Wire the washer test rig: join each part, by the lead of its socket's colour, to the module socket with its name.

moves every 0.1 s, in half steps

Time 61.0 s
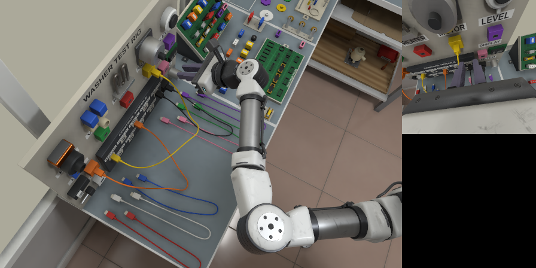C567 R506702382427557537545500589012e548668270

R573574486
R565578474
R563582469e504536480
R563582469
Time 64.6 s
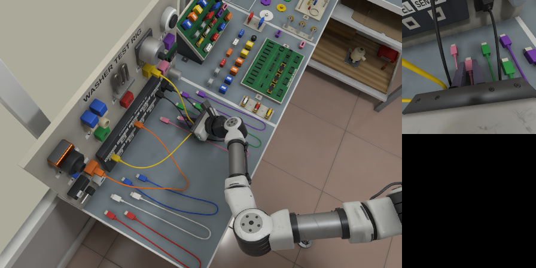C567 R506771378427557538546499589016e552702273

R516460497
R522432496
R522414499
R519406502
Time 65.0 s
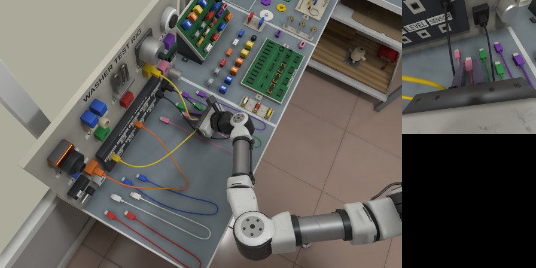C567 R510759377427557538546499589016e551696270

R516404501
R511404508
R500406520
R485420540500498500500
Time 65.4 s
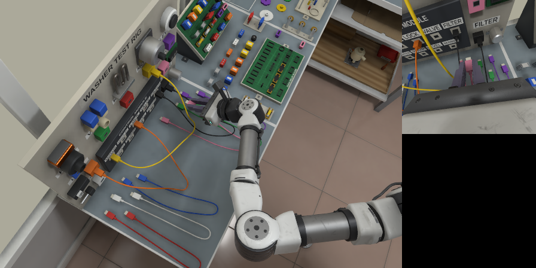C567 R512739379428557538546499589016e549684269

R468442559
R456460571
R448472573
R449480561
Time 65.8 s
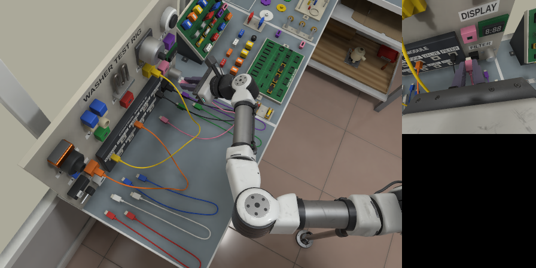C567 R504729392427558537545500589016e547680282

R456488543
R470494521
R485498507
hold
